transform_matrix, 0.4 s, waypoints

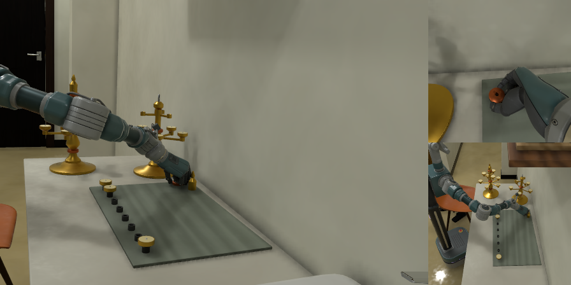R 621 -444 23, 43 26 -86, 53 -85 0, 24, tips 16 18 125, 15 70 126, 6 43 74, -10 40 66, -21 39 59. Base. Camera -601 -1403 495, 81 55 -20, 57 -82 7
matrix: 0.732 0.528 0.430 0.621 0.458 -0.849 0.263 -0.444 0.504 0.004 -0.864 0.023; gripper: 0.024; thumb: 0.016 0.018 0.125; index: 0.015 0.070 0.126; middle: 0.006 0.043 0.074; ring: -0.010 0.040 0.066; little: -0.021 0.039 0.059
base: 0.000 0.000 0.000

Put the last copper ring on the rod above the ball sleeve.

matrix: 0.734 0.529 0.427 0.621 0.459 -0.849 0.263 -0.443 0.502 0.003 -0.865 0.029; gripper: 0.009; thumb: 0.016 0.034 0.122; index: 0.017 0.054 0.122; middle: 0.006 0.043 0.068; ring: -0.010 0.040 0.060; little: -0.020 0.040 0.054
